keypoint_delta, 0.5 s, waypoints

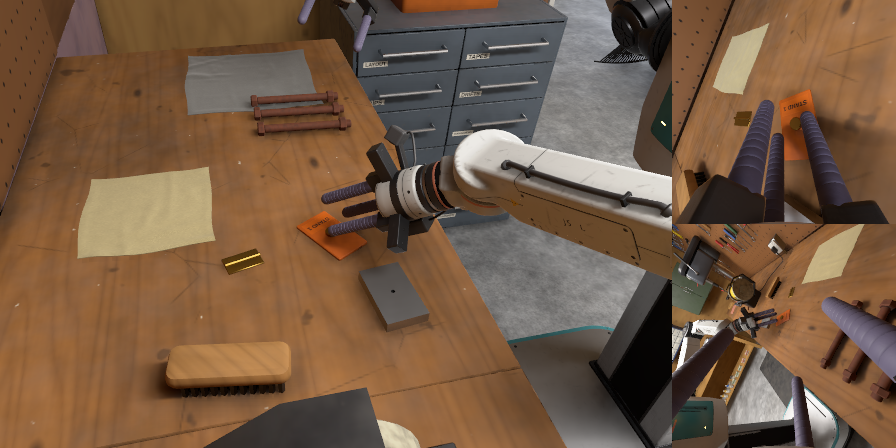R 10 375 1011, -24 32 -92, -95 9 28, 116. L 15 521 632, -74 57 36, 63 41 66, 38. Camera 569, 2 65 76, 100 -2 0

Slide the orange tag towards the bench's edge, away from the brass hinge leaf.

R501499500500501500500500500 L489526505499500501499500500
